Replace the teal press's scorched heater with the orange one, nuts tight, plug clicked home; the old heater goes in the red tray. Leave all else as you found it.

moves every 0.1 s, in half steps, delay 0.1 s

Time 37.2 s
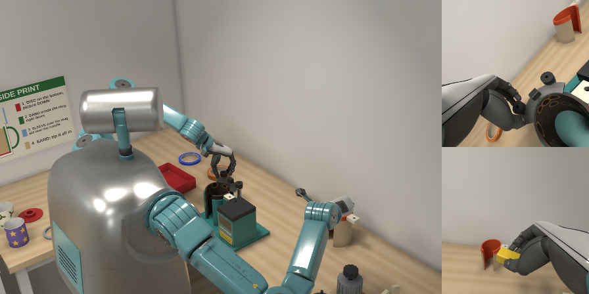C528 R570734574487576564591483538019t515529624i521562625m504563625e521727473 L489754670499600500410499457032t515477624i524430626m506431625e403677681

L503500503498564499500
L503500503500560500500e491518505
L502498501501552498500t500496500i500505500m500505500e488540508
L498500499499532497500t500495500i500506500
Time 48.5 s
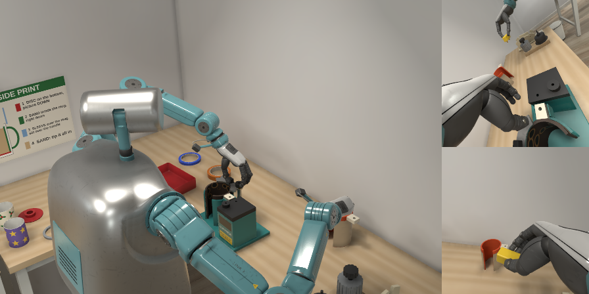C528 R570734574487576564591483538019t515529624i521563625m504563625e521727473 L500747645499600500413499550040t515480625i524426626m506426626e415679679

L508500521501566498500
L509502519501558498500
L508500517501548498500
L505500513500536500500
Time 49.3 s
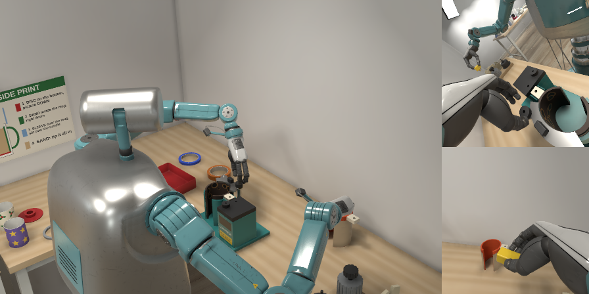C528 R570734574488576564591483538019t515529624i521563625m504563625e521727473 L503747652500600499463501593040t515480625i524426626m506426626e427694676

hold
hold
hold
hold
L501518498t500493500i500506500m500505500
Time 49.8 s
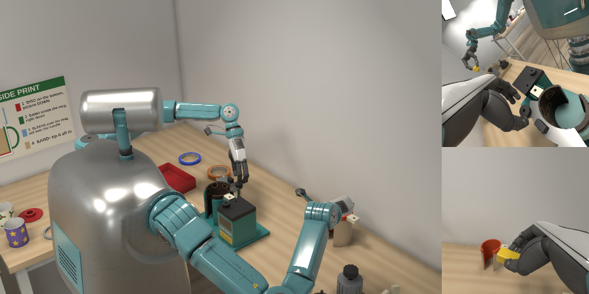C528 R570734574488576564591483538019t515529624i521563625m504563625e521727473 L503747653500600500465500594040t515480625i524426626m506426626e428693675

L501534498m500506500e501510498
L500536500501500498500t500493500i500507500m500506500
L500526500t500495500i500507500m501506500
L500514500t500495500i500507500m501506500
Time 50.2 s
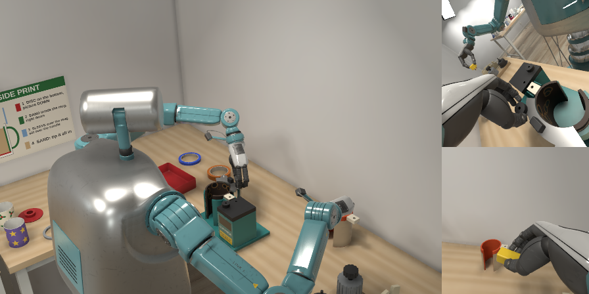C528 R570734574488576564591483538019t515529624i521563625m504563625e521727473 L503754652500600500465500594025t515473625i524434626m506433626e428696675

L500504500500502500500t500500499i500507500m500506500
Lt500498499i500503499m500501499
L500502500500500500500t501491498i499505498m500503498
L499502502500498500500t501484496i499507497m500505497
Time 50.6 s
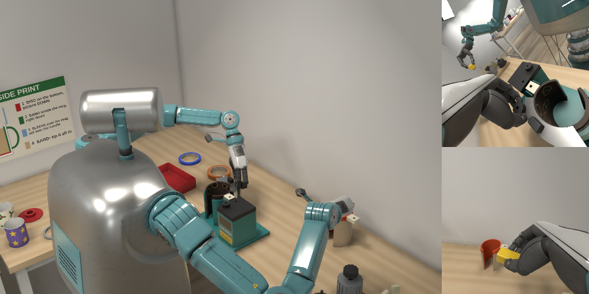C528 R570734574488576564591483538019t515529624i521563625m504563625e521727473 L503754652500600500466500594022t515473624i524437626m507436626e428696675

Lt501482495i498509497m499507497
hold
hold
L502500501500454500500
L502500501500410500500e434470530
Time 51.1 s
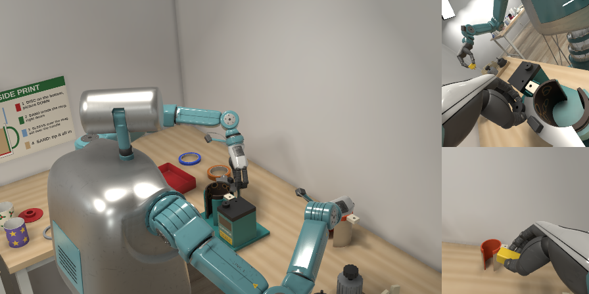C528 R570734574488576564591483538019t515529624i521563625m504563625e521727473 L503754652500600500465500594020t515471624i524437626m506436625e428696675

L500500500498404499500
L502500501498418499500e462444512
L502500501500428500500
L502500501501432498500
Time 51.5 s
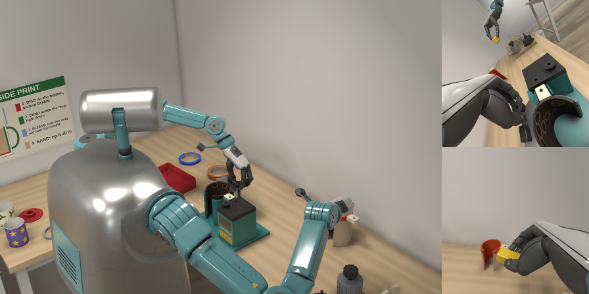C528 R570734574488576564591483538019t515529624i521563625m504563625e521727473 L503754652500600500418500557020t514471624i524437626m506437625e417688680

L500500500500436500500
Re500498500 L500500500498440499500e502476495
L500502500498440499500e497512503
L502500501500436500500
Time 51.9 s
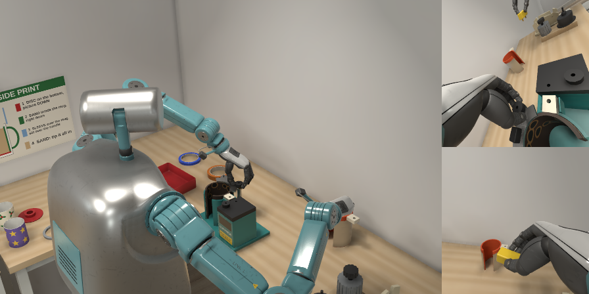C528 R570734574487576564591483538019t515529624i521563625m504563625e521727473 L503754652500600500401500515020t514471624i524437626m506436625e416678678

L502500501500424500500
L502500501500408500500
L501500503501392498500
L502500501500382500500e582508462
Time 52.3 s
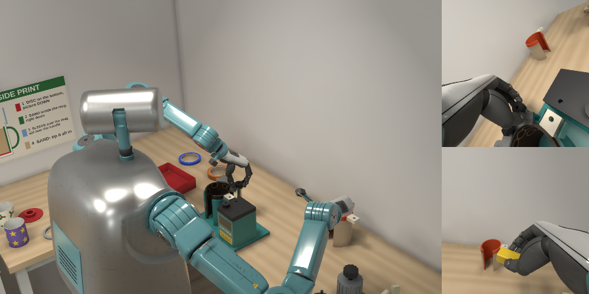C528 R570734574488576564591483538019t515529624i521563625m504563625e521727473 L503754652500600500407500462020t514471624i524437626m506436625e420681678

L501500503500376500500t504484496
L501500503500374500500e595510439
L500500500502402501500t502492498i499505499m500503499
L500500500502450501500t499499500i500499500m500499500
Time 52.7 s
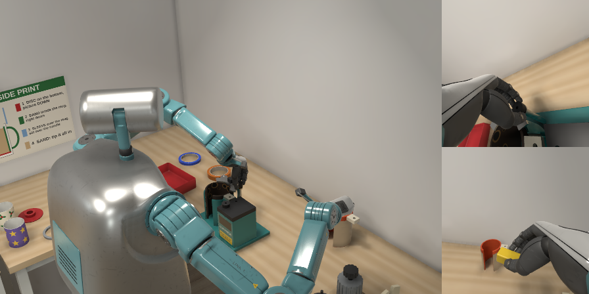C528 R570734574488576564591483538019t515529624i521563625m504563625e521727473 L503754652500600499469499405020t514472624i524437626m506437625e437684668

Lt500501500i500499500m500499500
L499502502500498500500t500501500i500498500m500499500
L500502500500526500500t501501500i500498500m500498500
L500502500500572500500t500502500i500497500m500497500
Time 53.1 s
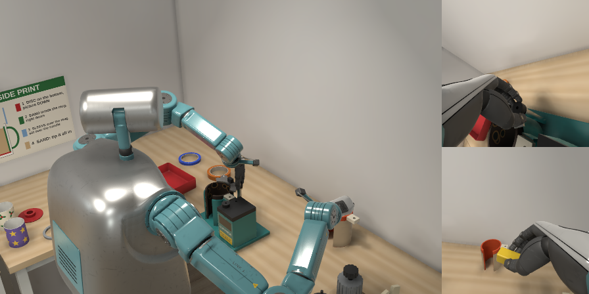C528 R570734574488576564591483538019t515529624i521563625m504563625e521727473 L503754652501600500490500400024t513474625i524435626m506435625e442685665

L499500502500610500500t500503500i500496500m500496500e419482554
L497498501500624500500i500497500
L498500499499624502500m500499500e407494549
L500500500500618500500i500498500e422490533
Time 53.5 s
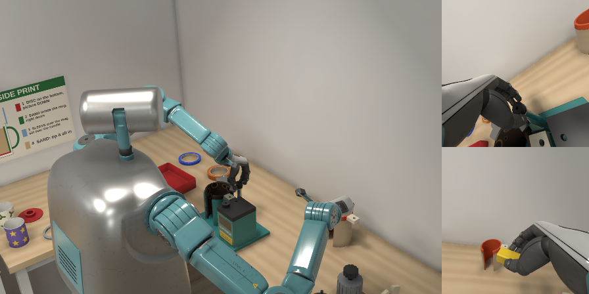C528 R570734574487576564591483538019t515529624i521563625m504563625e521727473 L503754652500600500431500428030t514476625i524431626m506431625e428682674

L500500500498608499500t501500500i500499500e446482518
L499500502498588499500
L501500503498572499500
L502500501498564499500
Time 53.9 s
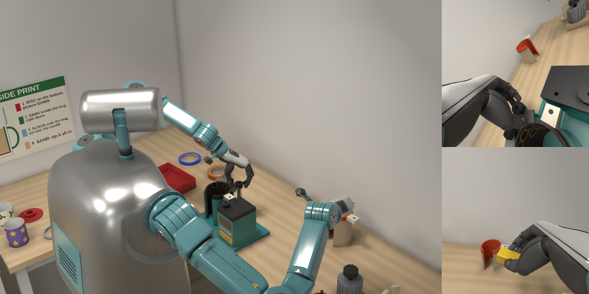C528 R570734574488576564591483538019t515529624i521563625m504563625e521727473 L503754652499600500400499495031t515476625i524430626m506431625e417679679

L502500501501562498500e492530508
L502500501501566498500e495568511
L499500502500570500500e499586508
L500500500500572500500m500499500e512586499
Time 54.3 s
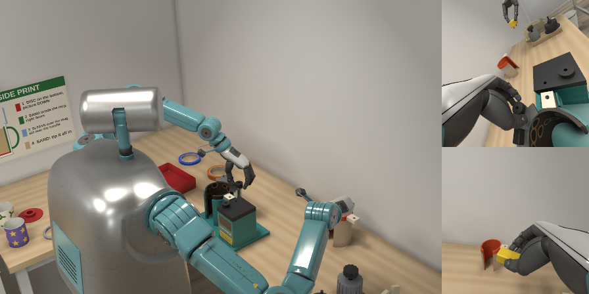C528 R570734574488576564591483538019t515529624i521563625m504563625e521727473 L503754652500600500408500540031t515476625i524430626m506431625e415686680

L500500500500584500500e540572485
L500502500500602500500t500499500i500502500m501500500
L500500500501586498500t500494500i500507500m501505500
L501500498501546498500
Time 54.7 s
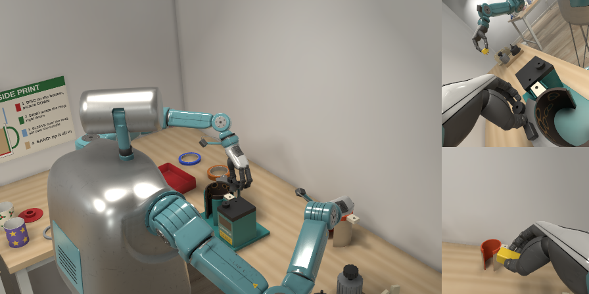C528 R570734574488576564591483538019t515529624i521563625m504563625e521727473 L503754652500600500447500585030t515476624i524430626m506430625e423701677

L500500500t500495500i500507500m500505500
Lt500500499i500502499m500505500
L502500501500468500500t500498499i500503499m499500500
L501500503502422501500t501491498i499505498m500502499e436482531
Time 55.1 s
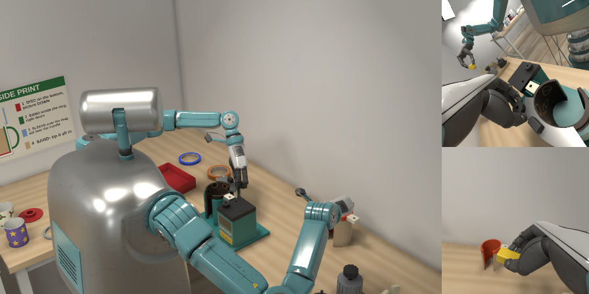C528 R570734574488576564591483538019t515529624i521563625m504563625e521727473 L503754652500600500465500594023t515473625i524436626m507436626e428702675

L499500502500402500500t501485497i499508498m500504498e429454532
L500500500499412497500t502482495i498510497m500507497e452432520
L500500500498426499500e473422508
L500500500500430500500
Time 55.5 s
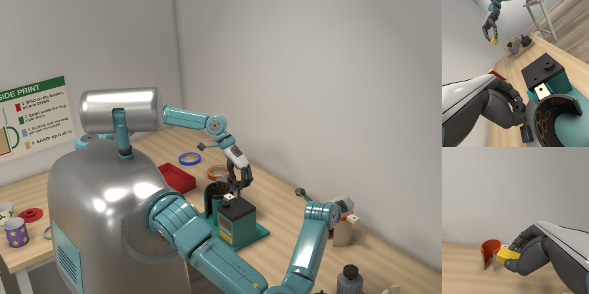C528 R570734574488576564591483538019t515529624i521563625m504563625e521727473 L503754652500600501416500554020t514471624i525437626m507437625e415689680

L500500500500430500500
L498500499498432499500i498510497e499476497
L500500500498432499500
L500500500498428499500
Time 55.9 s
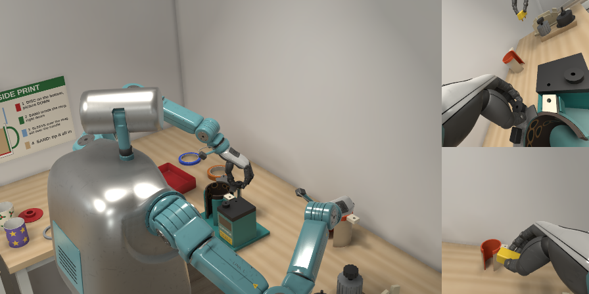C528 R570734574487576564591483538019t515529624i521563625m504563625e521727473 L503754652500600501401500515020t514471624i525437626m507436625e415682680

L501500498500414500500t504484496
L502500501500400500500e552506481
L502500501500388500500
L502500501500380500500e589506456
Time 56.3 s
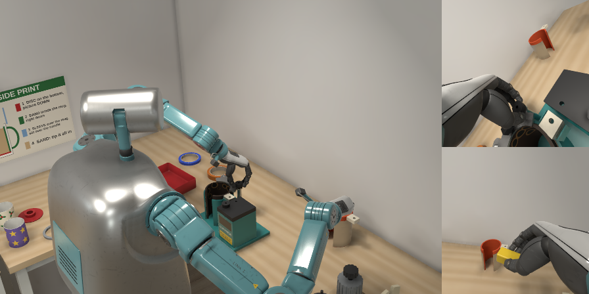C528 R570734574488576564591483538019t515529624i521563625m504563625e521727473 L503754652500600500410500457020t514471624i525437626m507436625e420684678

L502500501500374500500
L503500499500376500500t504486496i498508498m499505498e589516443
L501500498502414501500t502494498i499503499m500502499
Lt501500500i500499500m500499500
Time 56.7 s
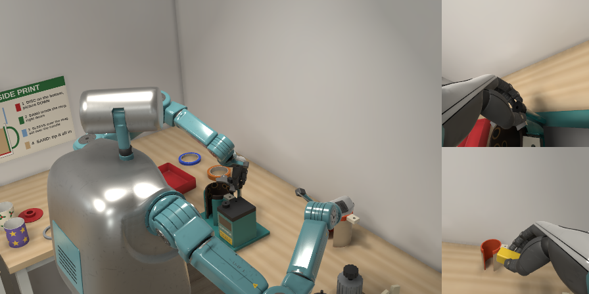C528 R570734574488576564591483538019t515529624i521563625m504563625e521727473 L503754652501600499474499403020t514472625i525438625m506437625e438686668

L500500500500492500500t500501500i500499500m501499500
L500500500499500502500t501501500i500498500m500498500
L502500501499538502500t501502500i500498500m500498500
L502500501499586502500t501504500i500495500m500496500e439484543
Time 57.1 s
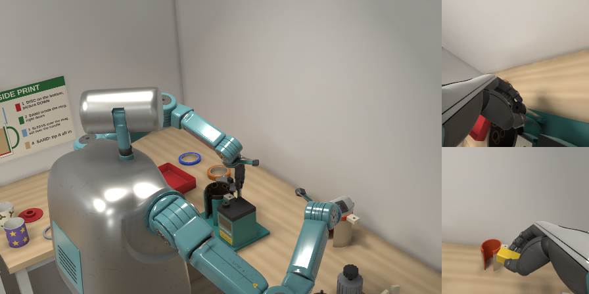C528 R570734574488576564591483538019t515529624i521563625m504563625e521727473 L503754652500600500487500401025t513474624i525435626m507434625e440686667

L497500501500616500500t501503500i500495500m500496500
L496500498500624500500e404488554
L498500499500622500500t501500500i499499500
L500500500500618500500e423488532
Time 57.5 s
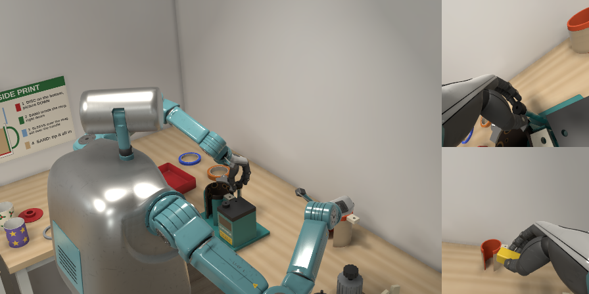C528 R570734574488576564591483538019t515529624i521563625m504563625e521727473 L503754652500600500426500432032t515477624i525430626m507430625e427684675

L500500500498604499500t500499500e450476515
L500500500498584499500t500499500
L501500503498568499500
L501502503498564499500
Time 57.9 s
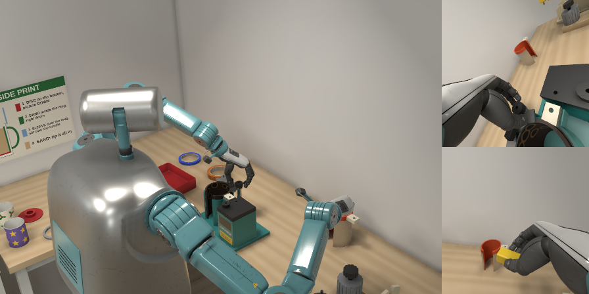C528 R570733574488576564591483538019t515529624i521563625m504563625e521726473 L503754652500600501400500500031t515476624i524430626m506430625e416681679

L503500503500566500500e494542508
L502500501501568498500e496572509
L501500498500572500500e505586502
L500498500500580500500e524584491
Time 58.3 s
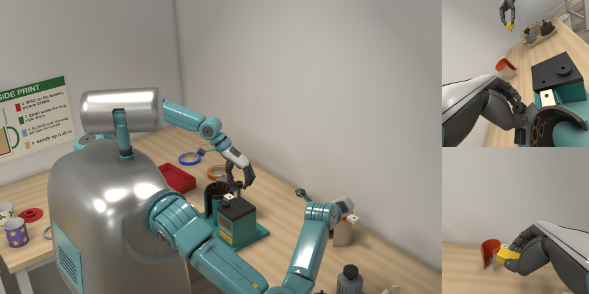C528 R570734574487576564591483538019t515529624i521563625m504563625e521727473 L503754652500600500410500545031t515476624i524430626m506430625e415688680

L498502499500598500500
L500502500500600500500t500496500i500505500m500503500
L501500498501566498500t500495500i500506500m500505500
L500500500501526498500i500506500
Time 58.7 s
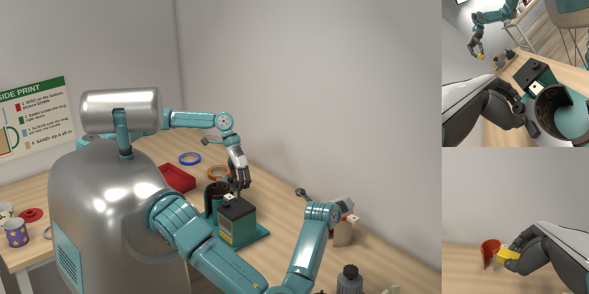C528 R570734574488576564591483538019t515529624i521563625m504563625e521727473 L503754652500600500455500589029t515475624i524431626m506431625e425701676

Lt499500500i500506500m500505500
L500500500502484501500i500502499m500505500
L500502500502442501500t500498499i500503499m500499500
L499500502502406501500t501490498i499505499m500501499e426476533
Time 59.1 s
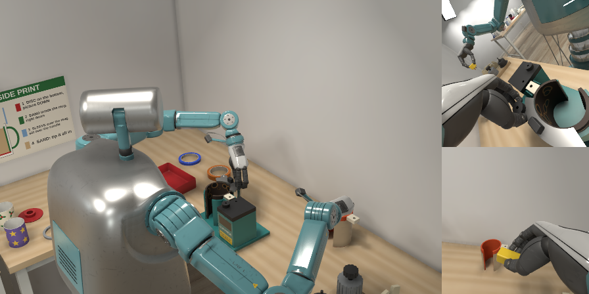C528 R570734574488576564591483538019t515529624i521563625m504563625e521727473 L503754652501600500462500592023t515475625i524437626m506437625e427702675

L499500502498404499500t502485496i499508498m500504498e438446527
L500500500498418499500t503483495i498510497m499507497e463426514
L500500500500426500500t503484496
L500500500500430500500i498510497e492442499
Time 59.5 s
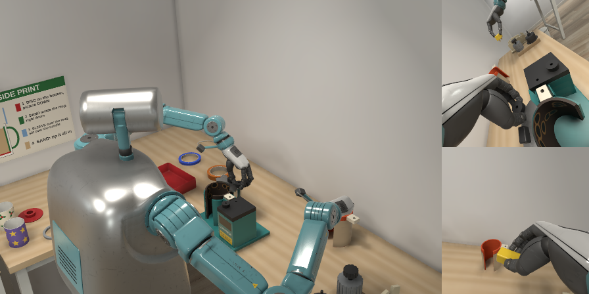C528 R570734574488576564591483538019t515529624i521563625m504563625e521727473 L503754652500600501415500553020t514472624i525437626m506436625e415692680

L500500500498432499500m500506498
L500500500498432499500e507470494
L500500500498430499500t504487496i498509497m500505498
L500500500500418500500t504489498i498508498m500504499
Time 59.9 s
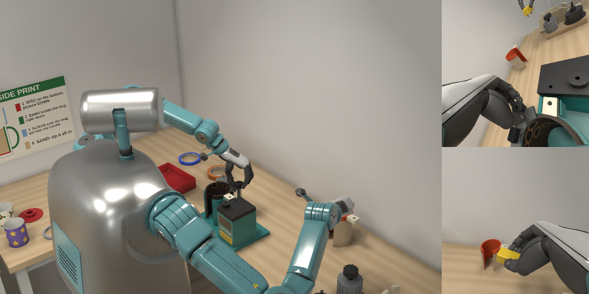C528 R570734574488576564591483538019t515529624i521563625m504563625e521727473 L503754652500600500400500507020t514471624i525437626m506436625e415683680

L502500501500404500500t504488497m500505498
L502500501500392500500t504486496i498509497m500506498e563504475
L502500501500382500500t504484496i498510497
L502500501500376500500m500506498e595504448
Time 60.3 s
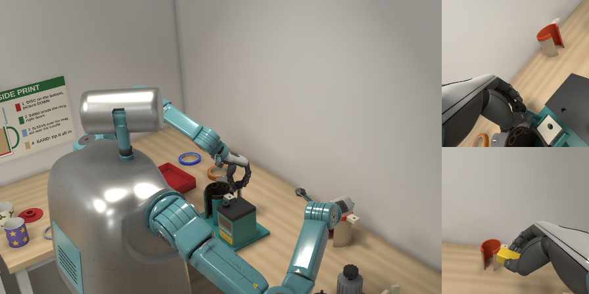C528 R570734574488576564591483538019t515529624i521563625m504563625e521727473 L503754652500600499417499445020t515472624i524437626m506436625e423684677

L502500501500374500500
L500500500502400501500t504483495
L501500498502448501500
hold
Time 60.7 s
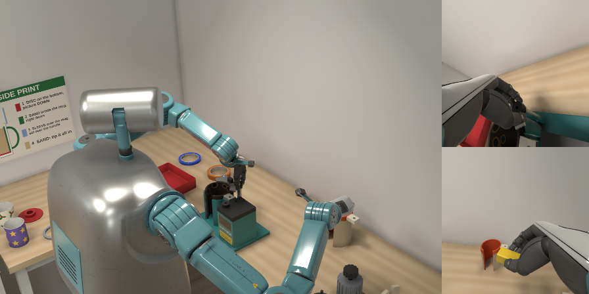C528 R570734574488576564591483538019t515529624i521563625m504563625e521727473 L503754652501600500483500401020t514472625i524438626m506437625e440686667

hold
L500500500
L500500500499498502500t503489497i499506498m500504498
L500498500t501496499i500502499m500501499
